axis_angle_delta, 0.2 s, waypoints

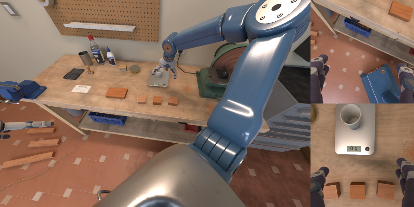R 555 -441 158, 28 -14 -95, -65 -75 -8, 126, tips 0 -75 145, 12 74 146, -12 74 146. L 537 231 232, 34 -24 -91, -41 -91 9, 126, tips 0 75 145, 12 -74 147, -12 -74 147. Camera 138 -45 590, 48 -37 -80, -60 -80 1

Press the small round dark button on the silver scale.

done
